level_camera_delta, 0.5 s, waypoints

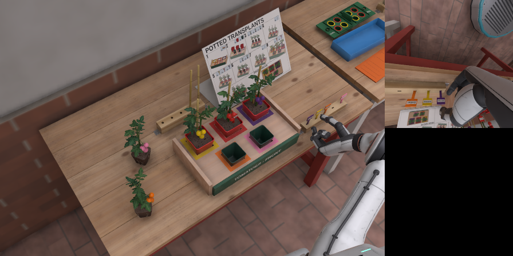R 503 1247 902, -38 14 92, -38 88 -29, 23, tips 21 35 177, 22 97 178, 9 62 105, -14 57 94, -30 55 84. Base. Camera 2119, 0 82 58, 100 0 0

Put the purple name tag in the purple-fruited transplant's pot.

R469515531497499500499t500500500i500500500m500500499r500501499l500500500 B500500500
